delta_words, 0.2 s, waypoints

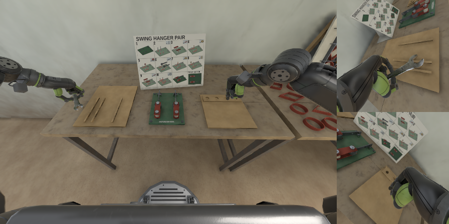R 269 342 372, 2 100 -1, -24 1 97, 0, tips 21 44 80, 17 47 124, 6 44 75, -10 40 66, -22 38 60. L -461 392 414, 2 100 2, -76 2 -65, 4, tips 18 -33 106, 20 -59 108, 7 -45 63, -10 -43 56, -22 -42 51. Base. Head 0 50. Camera 463, 0 77 64, 100 0 0

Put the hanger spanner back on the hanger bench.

R right 0 tipaway 0t500500500i500501501m500500500r500500500l501500500 L left 52 down 20 away 6 cw 10 close 4t502486492i501515491m500500501r501501501l501501501 B500500500
